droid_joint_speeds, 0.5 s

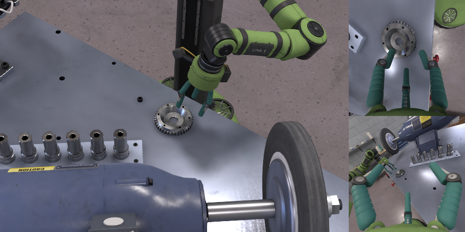R joints 5 25 19 142 -92 70 -28, 409 -129 239, 54 84 -7, 84 -53 12, 102. L joints 30 66 -19 119 79 -96 147, 429 309 66, 18 -18 -97, -93 -35 -11, 60. Torso joints 738. Camera 1310 812 1237, -54 -34 -77, -56 82 3

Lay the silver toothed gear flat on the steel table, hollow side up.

[0.00, 0.00, 0.00, 0.00, 0.00, 0.00, 0.00, 0.00, 0.04, -0.03, -0.04, -0.02, -0.02, -0.04, 0.01, 0.41, 0.000]
